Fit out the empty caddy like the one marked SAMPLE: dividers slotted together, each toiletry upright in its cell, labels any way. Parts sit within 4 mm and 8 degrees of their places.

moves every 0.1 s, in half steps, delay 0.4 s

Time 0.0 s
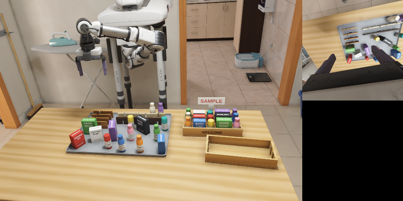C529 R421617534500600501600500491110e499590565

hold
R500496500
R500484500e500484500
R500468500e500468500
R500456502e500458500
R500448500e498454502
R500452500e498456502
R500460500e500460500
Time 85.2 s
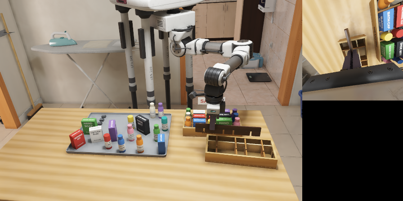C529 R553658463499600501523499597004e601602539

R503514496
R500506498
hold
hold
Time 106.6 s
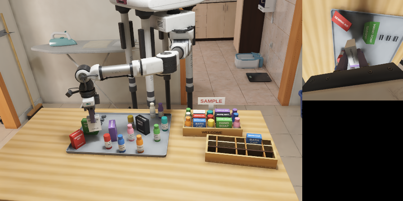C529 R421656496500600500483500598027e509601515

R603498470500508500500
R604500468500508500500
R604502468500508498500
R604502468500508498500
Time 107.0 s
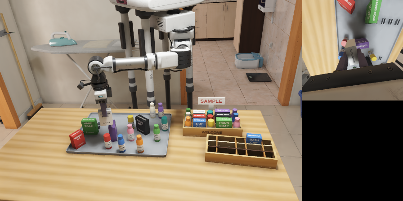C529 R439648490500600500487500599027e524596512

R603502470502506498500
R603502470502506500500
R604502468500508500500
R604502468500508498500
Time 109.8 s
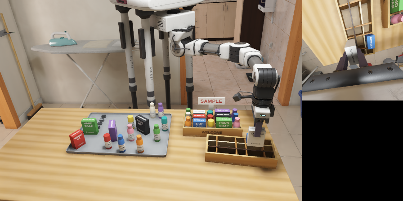C529 R589653445499600501524499597027e596602534

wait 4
R500520498500500502500
R500542498
R502552500
R500552500
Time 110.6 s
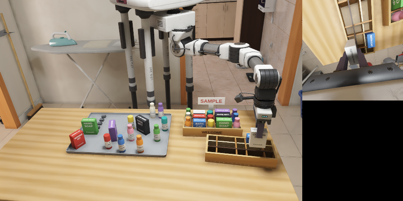C529 R590654444500600501524500597027e596603534

R500546500
R500540500
R500536500
R500536500
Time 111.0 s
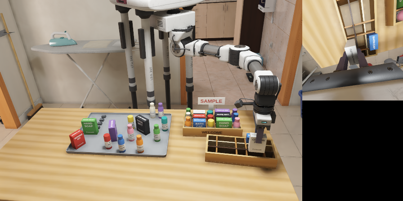C529 R591661444499600501524500597027e596606534

R500530500
R500520500
R500510500
hold
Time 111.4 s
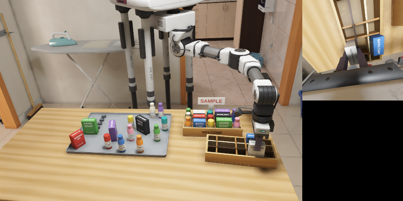C529 R591670444499600501524500597027e596611534

hold
R500502500500500500510
R500502500500500500508
hold
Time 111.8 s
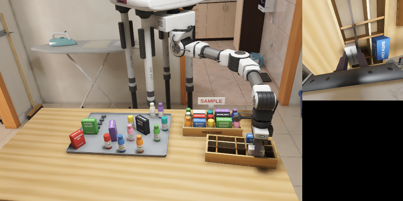C529 R591675444499600500524500597027e596613534

hold
hold
hold
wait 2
R500472500
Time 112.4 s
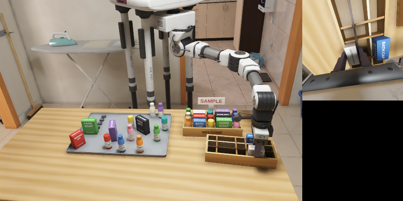C529 R591675444499600501524500597035e596614534

R492444501
R458442510498504500500
R421456517500506500539
R400474520500506500500
R394486523500508500500e498502498
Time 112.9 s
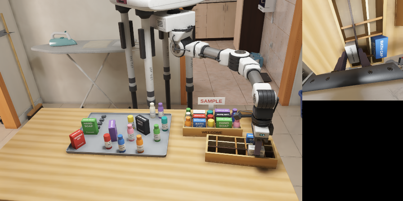C529 R590671444499600500524500597035e596612534

R393496525500508500500
R394498523500506500500
R392500523502506502500
R391500525502508502500
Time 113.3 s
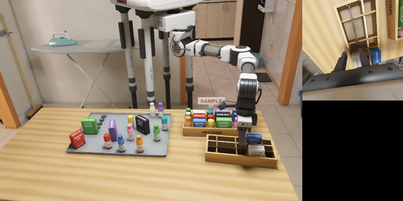C529 R573663448499600500528501596039e597607535

R393502525500508500500
R394502523500508500500
R392500523500508500500
R392500523500508500500
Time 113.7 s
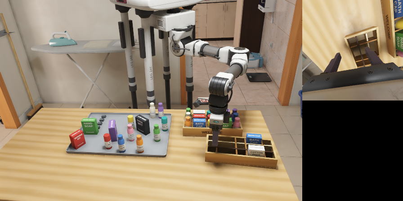C529 R550662454499600500533500594074e595608533

R393500525500506502500
R393500525502506502500
R392500523502508500500
R392500523500508500500
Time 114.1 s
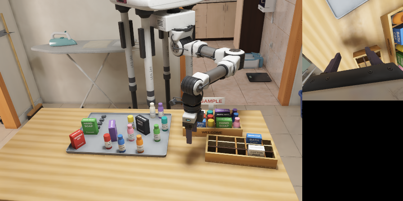C529 R526663459500600500539500592074e588608527

R394500523500508500500
R393500525500508500500
R393500525500506502500
R393500525500506502500
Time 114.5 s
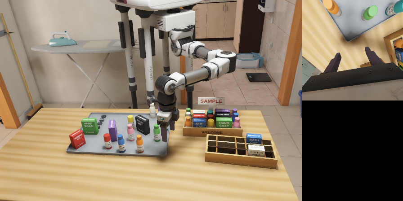C529 R503663465500600501544500590074e576608520

R394500523500508500500
R392500523500508500500
R392500523498508500500
R393500525498508500500
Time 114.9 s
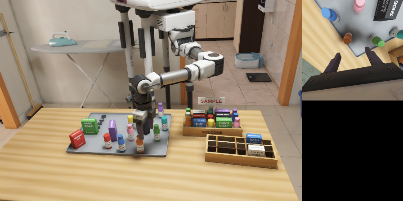C529 R479663470499600500548500588074e561607514

R393500525500506502500e409506499
R394500523500506502500e406506505
R394500523500508500500e401504512
R393500525498508500500
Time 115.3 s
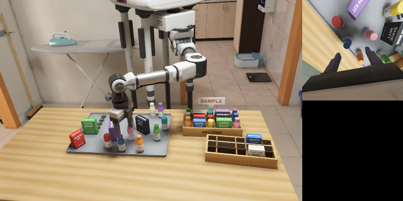C529 R456663475500600500553500585074e541606511

R393502525498508500500
R394500523500508502500
R394504523500506502500
R398508522498506500500
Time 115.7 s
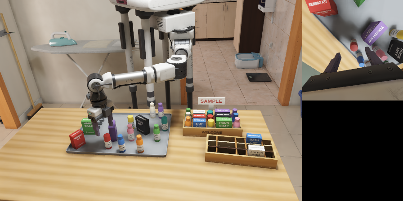C529 R433663481500600501558499582074e520607512

R423512517498506500500
R450514511
R475512504
R488508502
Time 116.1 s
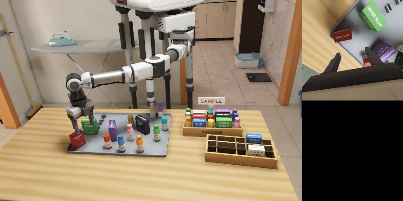C529 R409664486500600501562499579074e496607520

R494504499
R496502499500502500500
R498500500
hold
